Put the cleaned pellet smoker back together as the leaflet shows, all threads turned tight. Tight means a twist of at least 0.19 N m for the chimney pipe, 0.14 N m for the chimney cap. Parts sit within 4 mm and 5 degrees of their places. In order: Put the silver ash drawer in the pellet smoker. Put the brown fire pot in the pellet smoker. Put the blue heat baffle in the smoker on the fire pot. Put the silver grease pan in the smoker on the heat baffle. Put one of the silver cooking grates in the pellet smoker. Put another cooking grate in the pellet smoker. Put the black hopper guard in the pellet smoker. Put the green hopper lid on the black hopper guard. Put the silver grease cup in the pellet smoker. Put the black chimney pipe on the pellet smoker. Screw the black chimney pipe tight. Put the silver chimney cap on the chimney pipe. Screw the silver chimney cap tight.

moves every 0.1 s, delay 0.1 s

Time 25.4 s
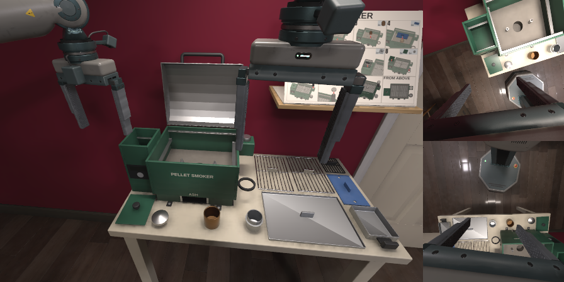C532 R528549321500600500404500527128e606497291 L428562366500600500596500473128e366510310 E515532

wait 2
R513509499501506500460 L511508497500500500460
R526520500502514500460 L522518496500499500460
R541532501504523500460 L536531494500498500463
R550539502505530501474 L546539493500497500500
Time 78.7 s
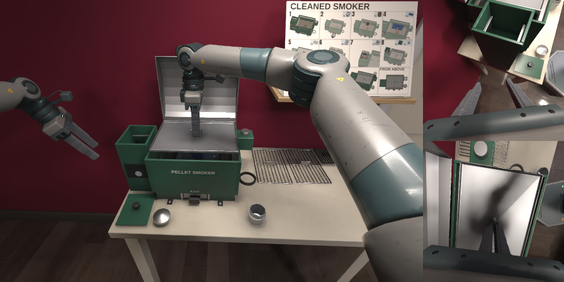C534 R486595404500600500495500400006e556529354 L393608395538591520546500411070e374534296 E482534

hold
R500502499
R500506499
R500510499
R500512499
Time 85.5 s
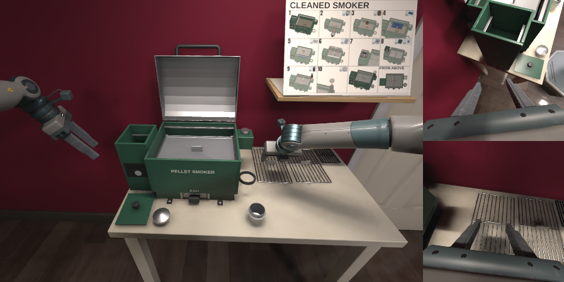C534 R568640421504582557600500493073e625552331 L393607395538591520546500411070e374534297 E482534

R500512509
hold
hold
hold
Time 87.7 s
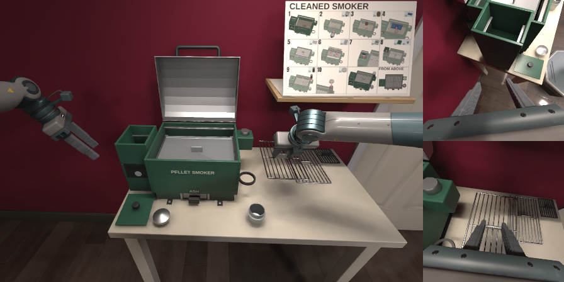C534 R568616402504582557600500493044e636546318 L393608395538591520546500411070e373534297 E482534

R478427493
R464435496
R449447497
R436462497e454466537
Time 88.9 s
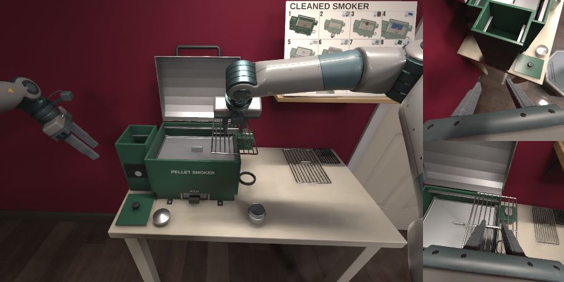C534 R515588400503582557600500495044e598523342 L393608395538591520546500411070e374534297 E482534

R424503503e425499522
R425504505e425501518
R425506507e426504514
R430506509e430507510
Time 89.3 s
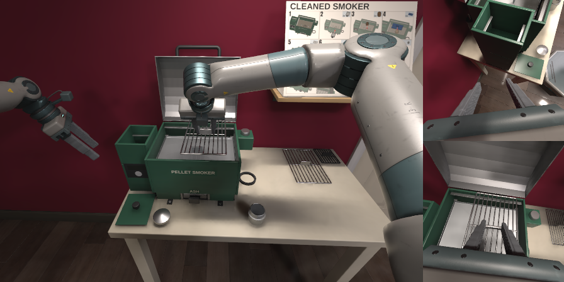C534 R491589402504582557600499495044e575521350 L393608395538591520546500411070e374534297 E482534

R437508509e437510507
R449507508e448510504
R462505506e461508502
R476503504
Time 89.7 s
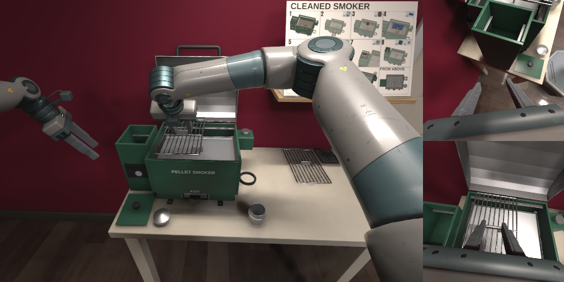C534 R472592405504582557600499495044e554523352 L393608395538591520546500411070e374534297 E482534

hold
hold
R500498500500499500500
hold
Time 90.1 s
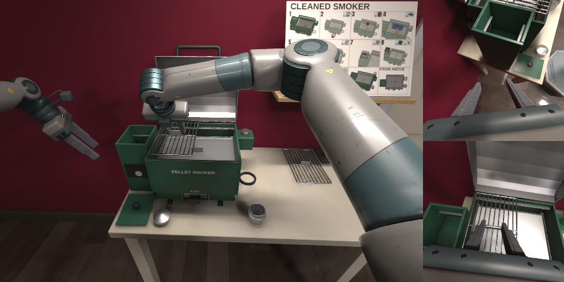C534 R467593406503582557600500495044e548524353 L393608395538591520546500411070e374534297 E482534

hold
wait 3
R502499499
R503499499
hold
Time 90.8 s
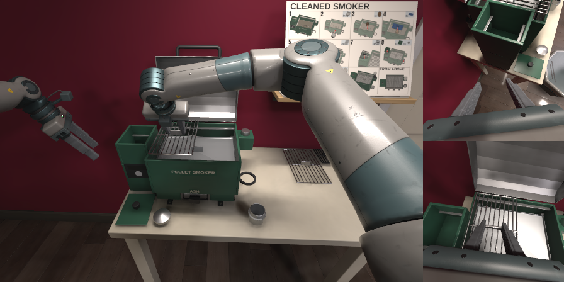C534 R467593406503582557600500496044e548524353 L393608395538591520546500411070e374534297 E482534

hold
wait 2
R501503499
R500507499
R500511499
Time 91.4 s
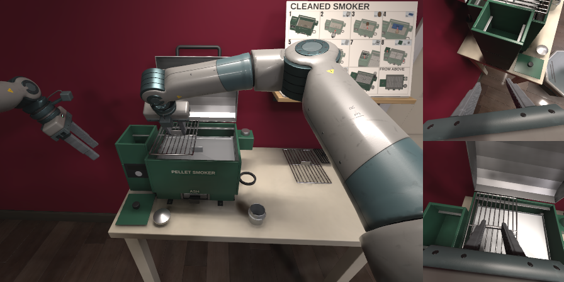C534 R468593406503582557600500496044e549524353 L393608395538591520546500411070e374534297 E482534

R500512499
R500513499
R500513499
R500509499
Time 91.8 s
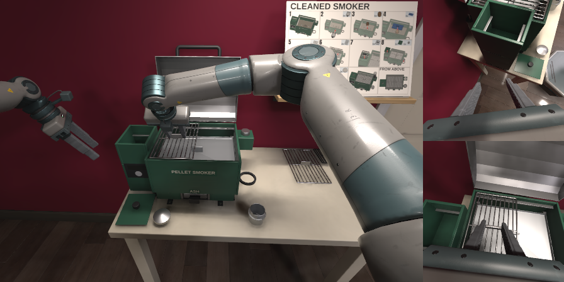C534 R468598406503582557600500496044e548527354 L393608395538591520546500411070e374534297 E482534

hold
hold
R500499498
hold
hold
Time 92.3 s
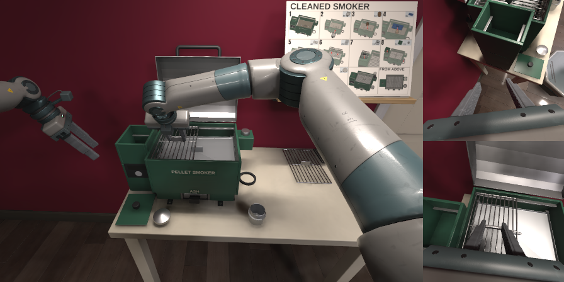C534 R467600406503582557600500496044e548529354 L393608395538591520546500411070e374534297 E482534

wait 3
R500499499
hold
hold
R501500499500500500513
hold
hold
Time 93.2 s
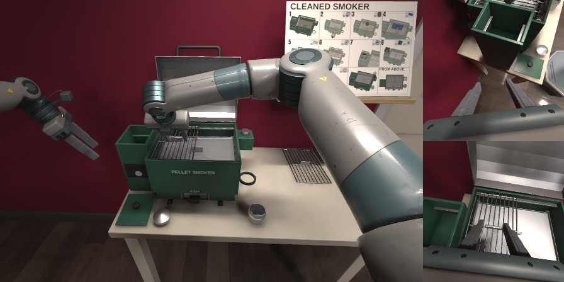C534 R467600406503582557600500496057e548529354 L393608395538591520546500411070e374534297 E482534

hold
R501493496
R501484489
R507475483
R521471479
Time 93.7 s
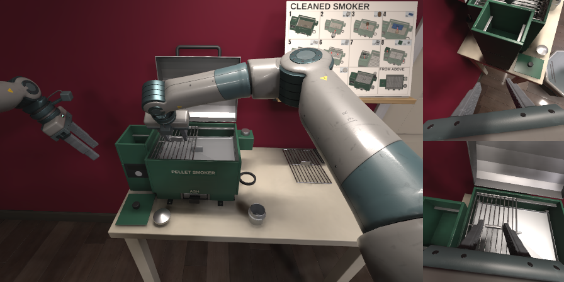C534 R467600406503582557600500496057e548528354 L393608395538591520546500411070e374534297 E482534

R539475483
R556484490e553490496
R567493496500501500516e564494494
R572498500e567499492
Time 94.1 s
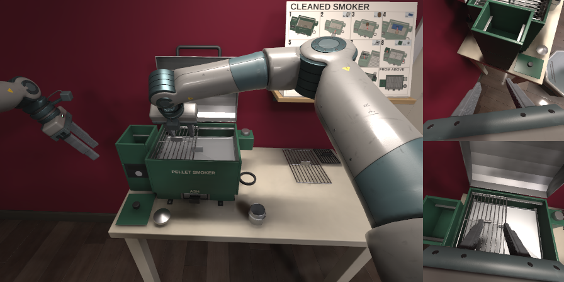C534 R476592400502582558600500496057e558523353 L393608395538590520546500411070e374534297 E482534

R574499501e569503489
R574498501e570506486
R574498501e569507483
R574498500e568508479
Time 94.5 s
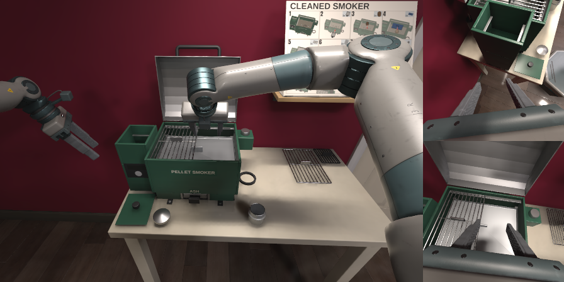C534 R499591400502582558600500495073e580522349 L393608395538591520546500411070e374534297 E482534

R574500500e567511476
R573502499e566515473
R573507499e565518470
R571513498e561523469
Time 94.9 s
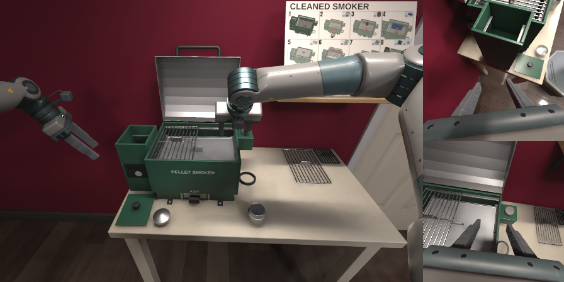C534 R522591400502582558600500495073e602525341 L393608395538591520546500411070e374534297 E482534

R569521498e557526468
R567528498500500500500e552529467
R564534499e547530467
R561539500e543530467
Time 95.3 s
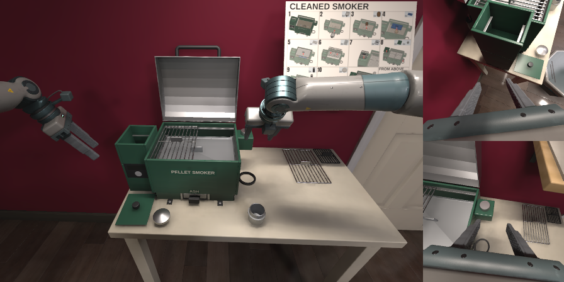C534 R544597400502582558600500495073e621533331 L393608395538591520546500411070e374534297 E482534

R559541501
R558544502
R558543504
R558543507
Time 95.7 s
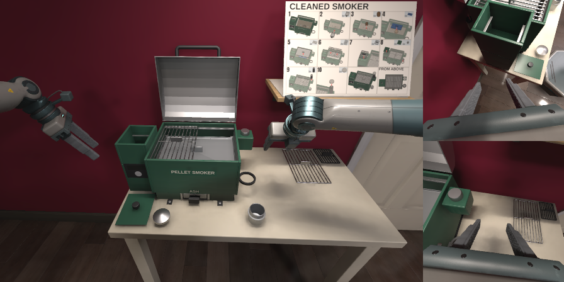C534 R563610400502582557600501496073e635543319 L393608395538591520546500411070e374534297 E482534

R558540511
R559538515
R560534518e513513481
R560530522e508508487
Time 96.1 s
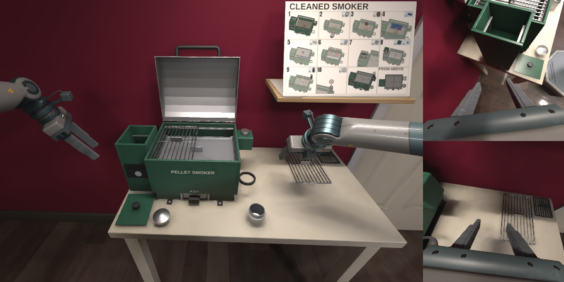C534 R582624404502582557600501496073e643551310 L393608395538591520546500411070e374534297 E482534

R556525525
R550519526
R541513523
R530509518
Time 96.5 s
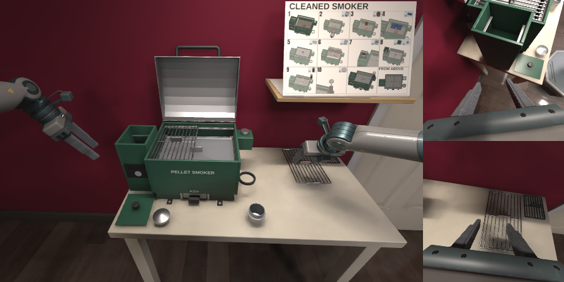C534 R600633411502582557600500496073e645553306 L393608395538591520546500411070e373534297 E482534

R519505512
R510501506
hold
hold
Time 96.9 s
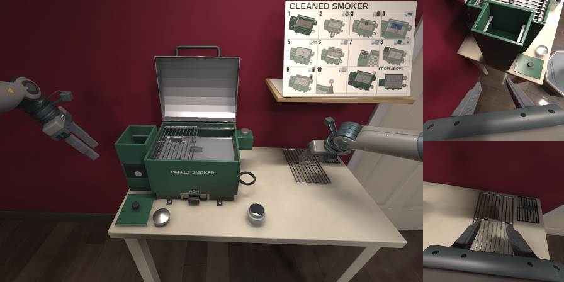C534 R608636416502582557600500496073e645554306 L393608395538591520546500411070e373534297 E482534

hold
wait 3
R498498499
hold
hold
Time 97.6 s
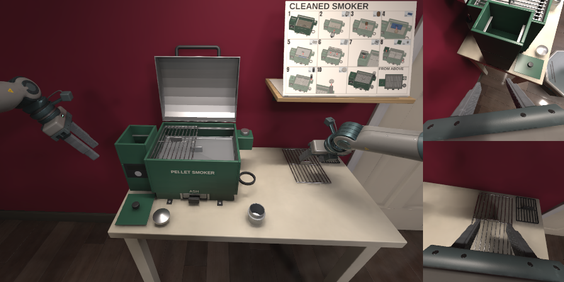C534 R608636416502582557600500495073e645554306 L393608395538591520546500411070e373534297 E482534

hold
hold
R499510508
R499521516
R499529522
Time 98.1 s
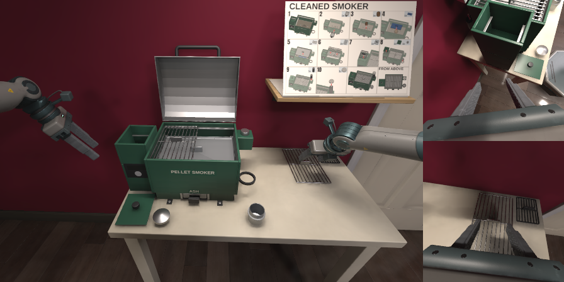C534 R608637418502582557600500495073e645554307 L393607395538591520546500411070e373534297 E482534

R499528522
R499520515
hold
hold
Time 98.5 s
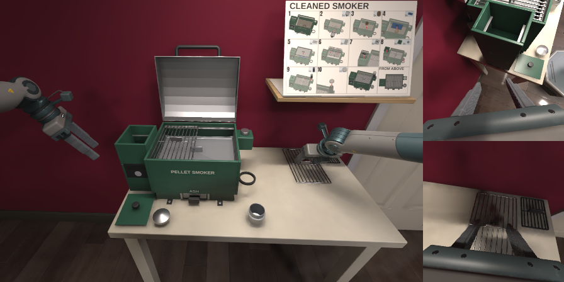C534 R608646424502582557600500495073e640555314 L393608395537591520546500411070e374534297 E482534

hold
hold
hold
R500498499500500500460
R500498499500500500460
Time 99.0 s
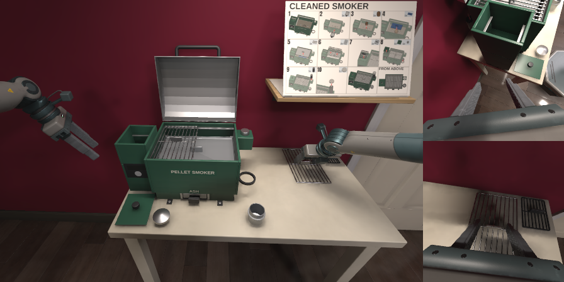C534 R608646424502582557600500495073e639555315 L393608395538591520546500411070e373534297 E482534

R500498499500500500460
R499498499500500500460
R499498499500500500490
R499498499500500500490
R499491498500500500490e497495502
R499479498
R493468491
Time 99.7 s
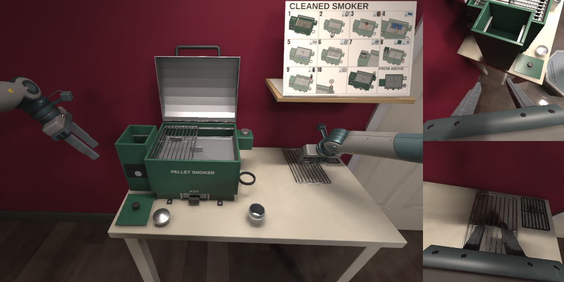C534 R608646424502582557600500495044e639555315 L393608395538591520546500411070e373534297 E482534

R482463477
R470463463
R461466454
R456466453
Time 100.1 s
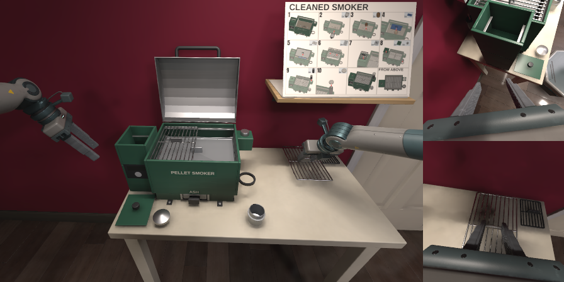C534 R604637419503582557600500495044e642554310 L393608395538591520546500411070e373534297 E482534

R454463456
R453457463
R454451471e494485507
R455445480
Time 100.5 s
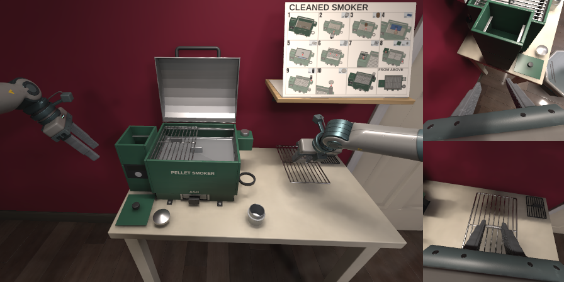C534 R592628407503582557600500495044e645553306 L393608395538591520546500411070e373534297 E482534

R457442486
R457439492
R456440495
R452442497
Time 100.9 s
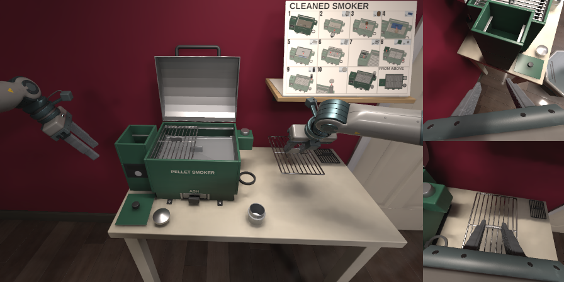C534 R578611401503582557600500495044e642546310 L393607395538591520546500411070e374534297 E482534

R447447497e465466534
R442456497e460464536
R436464496e454465538
R432475495e449469539
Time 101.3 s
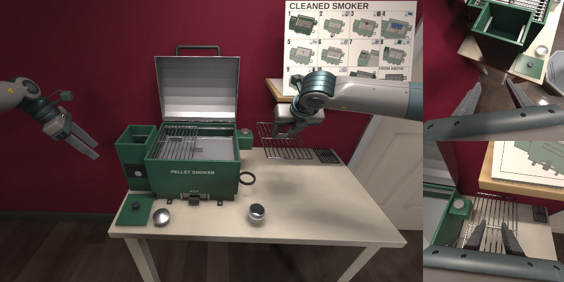C534 R560592400502582557600500495044e633536320 L393607395537591520546500411070e374534297 E482534

R429483495e444474540
R428491496e441477539
R427496498e436480538
R428501500e434486536
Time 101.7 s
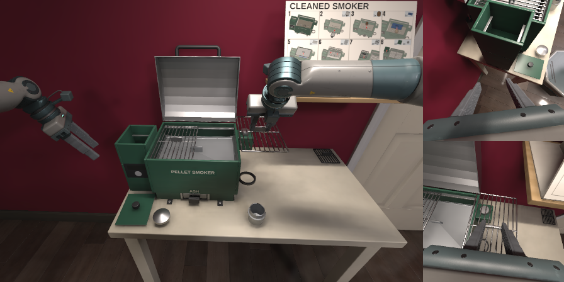C534 R539586400503582557600500495044e617527332 L393608395538591520546500411070e374534297 E482534

R429505503e433490533
R435510506e437497529
R443513508e444500524
R456514509
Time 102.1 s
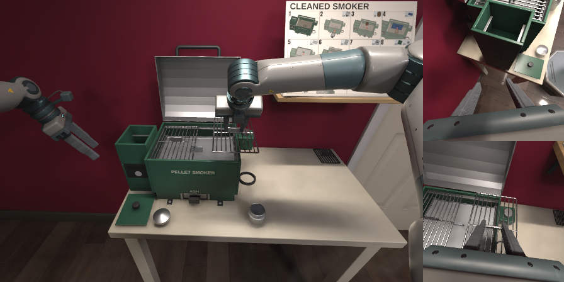C534 R519587401503582557600500495044e597522343 L393608395538591520546500411070e374534297 E482534

R468512508
R480509505
hold
hold
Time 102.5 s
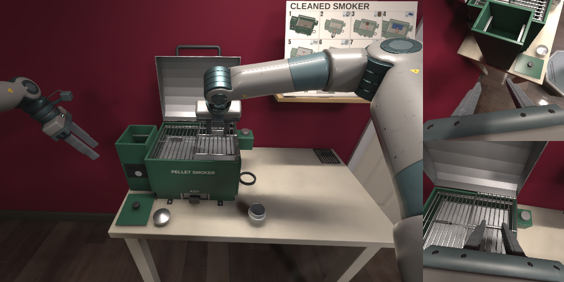C534 R505592404503582557600500495044e585523348 L393608395538591520546500411070e374534297 E482534

hold
R500498499
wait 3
R501498499
hold
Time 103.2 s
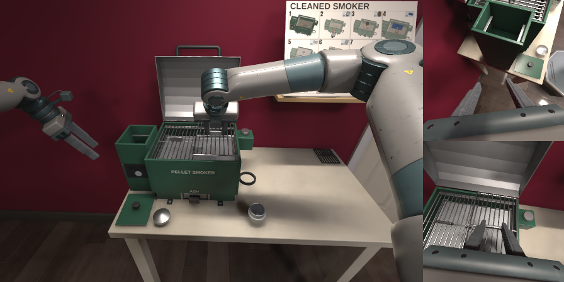C534 R503593404502582557600500495044e584524348 L393608395538591520546500411070e374534297 E482534

R502498499
hold
hold
hold
hold
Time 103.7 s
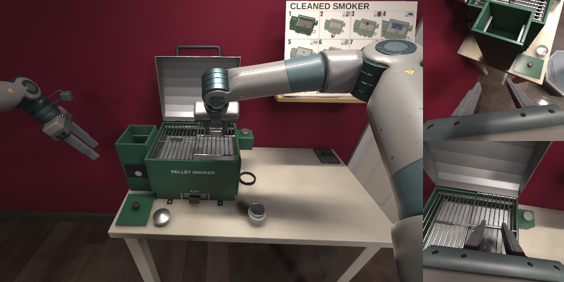C534 R504593404502582557600500495044e584524348 L393608395538591520546500411070e374534297 E482534

R499502499
R499506498
R499509498
R500510498
R501509499
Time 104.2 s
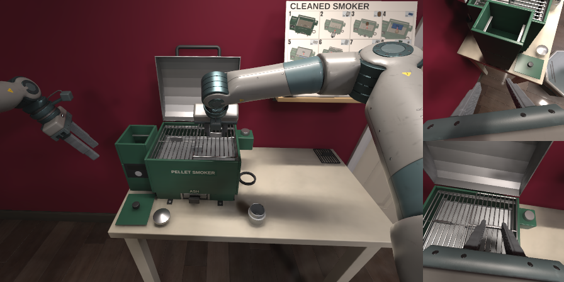C534 R504595404502582557600500495044e584525349 L393608395538591520546500411070e374534297 E482534

R501509499
R502510499
R501510499
R501507499
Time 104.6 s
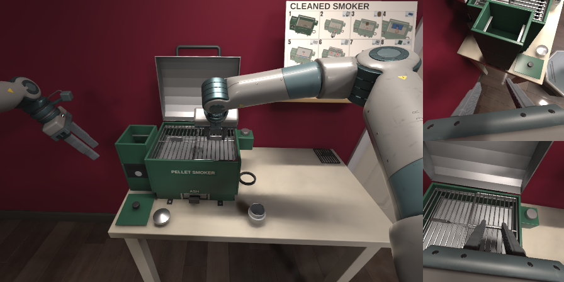C534 R504599404502582557600500495044e584527349 L393608395538591520546500411070e374534297 E482534

hold
hold
hold
R501500499500500500513
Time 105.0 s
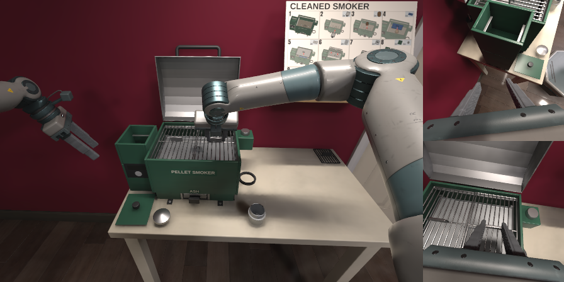C534 R504600405502582557600500495044e584528350 L393608395538591520546500411070e374534297 E482534

hold
hold
hold
R500494495 L503501496502503501485
R500484488 L506504490505509503500
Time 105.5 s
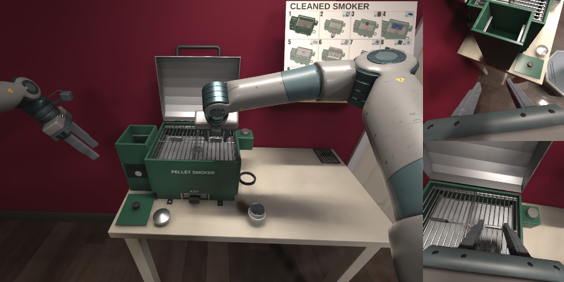C534 R504600405502582557600500495057e584528350 L393608395538591520546500411070e374534297 E482534

R507474482 L511508483509516505500
R519468479e520483488 L514510477513522506500
R536472483e535487483 L516511475515527507500
R554482490e549497479 L516511475516529508500
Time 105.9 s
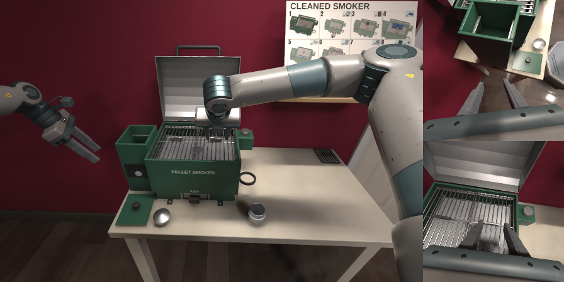C534 R506594400502582557600500495057e587525348 L396610391537591522533509406055e369532292 E482534

R565494498500500500516e559508476 L516511477516530509500
R571503502e562515473 L515511478516530510500
R572510503e560520471 L514510479516530510500
R571517502e558524469 L512510479516530511500
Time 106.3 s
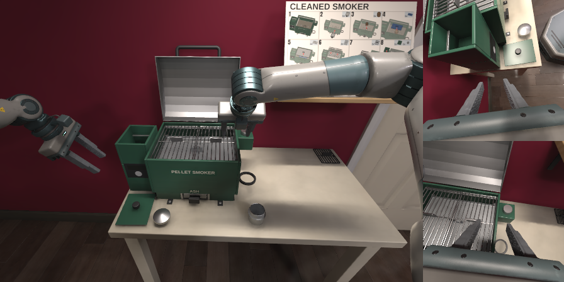C534 R524591399502582558600501496073e604525340 L400614384536590526500528404055e362531285 E482534

R569523502e554527468 L512509479516530511500
R568528502500500499500 L511509480516530511500
R566533501 L513509481516530511500
R564536501 L512510483516529512500
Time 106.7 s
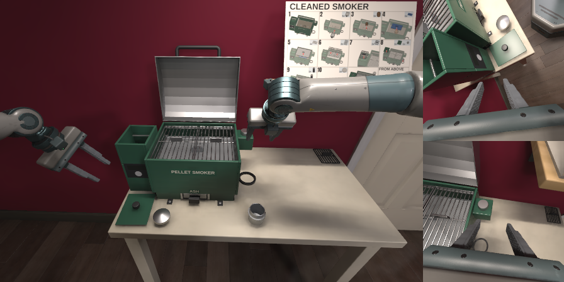C534 R546597400502582558600501496073e623533329 L404617378534589530466542416055e357532279 E482534

R562538501 L513509483516529512500
R561539502 L513509484516529513500
R561539503e532526465 L514509485515529513500
R561539504e528523466 L515509486515529513500
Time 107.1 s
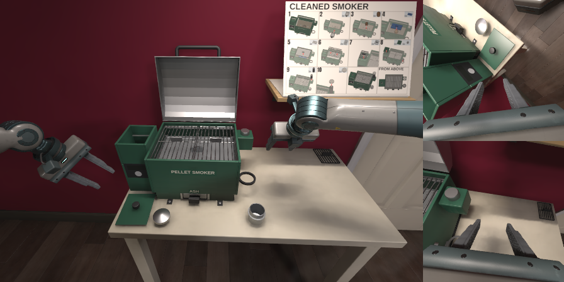C534 R566609400502582557600500496073e636544318 L408621373533588535436548440055e353533275 E482534

R562537507e524520468 L516509486515529514500
R562536509e520518471 L516509486515529514500
R563532514e516514475 L517509487515529515500
R563529518 L518509487515528515500
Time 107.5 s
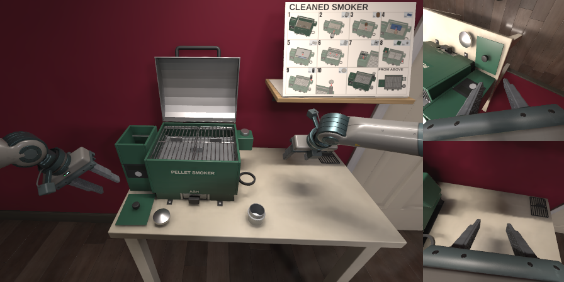C534 R585622403502582557600500496073e645551307 L413624369531586540415544472055e351534273 E482534

R563524523 L519510487515528515500
R563520528 L520510486514528515500e498513501
R563515532 L520511485514528516500
R562510536 L520511485514528516500
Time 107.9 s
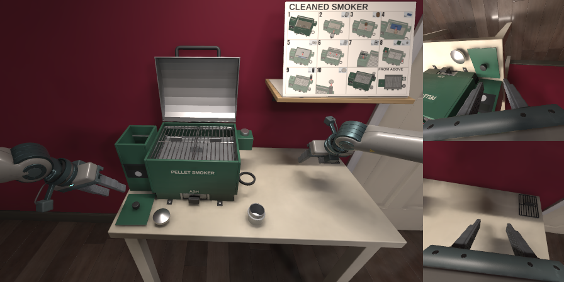C534 R605631409502582557600500496073e648554301 L418627365530585544405530507055e351535273 E482534

R561507538 L520511485514526515500
R559505540e487496521 L520510486512523514500
R555503538e484496525 L518509487510518511500
R549501534e483496527 L515507489507514509500
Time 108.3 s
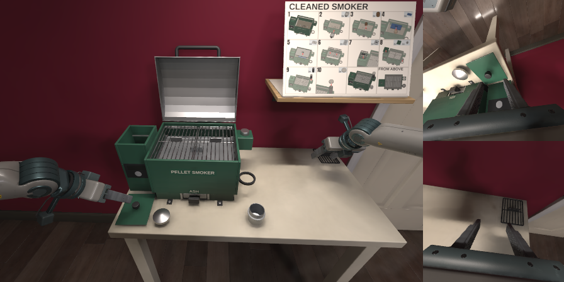C534 R623634419502582557600500496073e646554304 L424630361529583548407513535055e350538274 E482534

R540499528 L510505492505509506500
R530498521
R520499513 L502500497501502501500
hold
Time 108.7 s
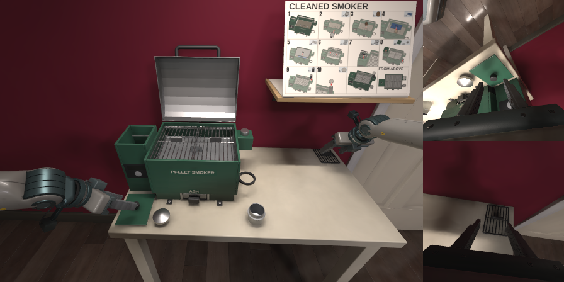C534 R639636431502582557600500496073e642554311 L429633358528582550413500549055e351540274 E482534

hold
R501498500
hold
hold
R498509509 L501507504
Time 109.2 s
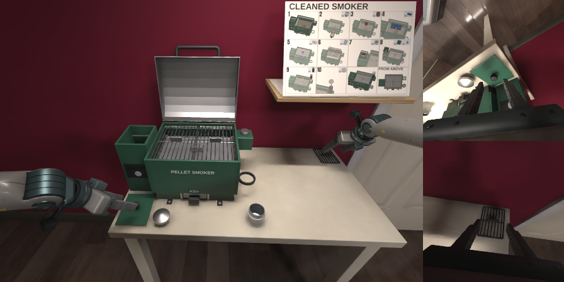C534 R642636433503582557600500496073e641554313 L429633358528582550413500550055e351540275 E482534

R497520518 L503515508500501500500
R497528524 L505524514e510514518
R498529522500500500500 L506528517e514516522
R499520514 L506525516e513516520
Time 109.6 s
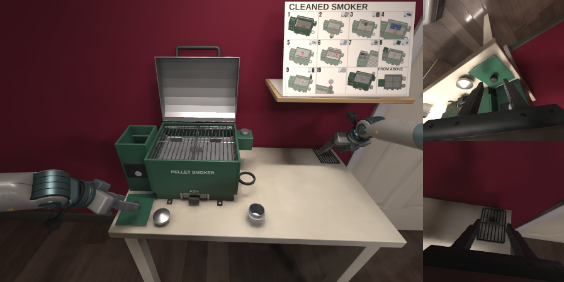C534 R641641437502582557600500496073e636556318 L430637360529582550414500550055e352543277 E482534

R500510506 L507520512
L504512507
hold
hold
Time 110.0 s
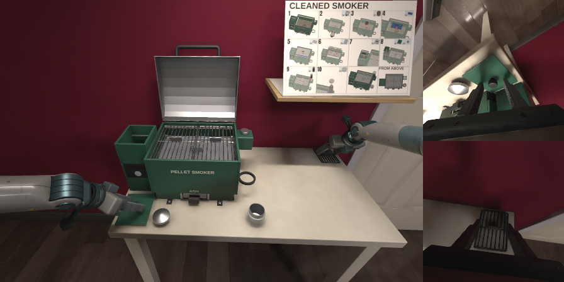C534 R642646441502582557600500496073e632559323 L432644364529582549414500551055e356547282 E482534

hold
hold
R499498499
hold
hold
R498497499
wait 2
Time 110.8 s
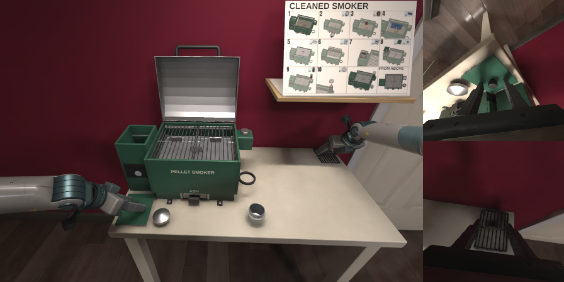C534 R642646441503582557600500496073e632559323 L432645365529582550414500551055e356548283 E482534

hold
R499498499500500500460
R499498499500500500460
R499498499500500500460
